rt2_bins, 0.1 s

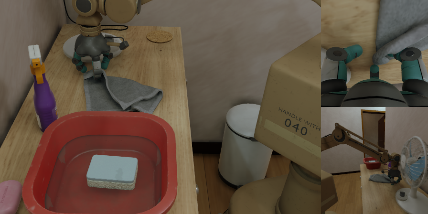R 459 -601 32, 0 0 -100, 100 7 0, 52, tips 0 -37 120, 32 18 119, -31 18 119. Camera 1014 226 624, -57 -56 -60, -71 70 3

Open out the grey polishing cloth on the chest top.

0 128 130 137 128 128 130 154 128 128 128 128 128 128 128 128 128
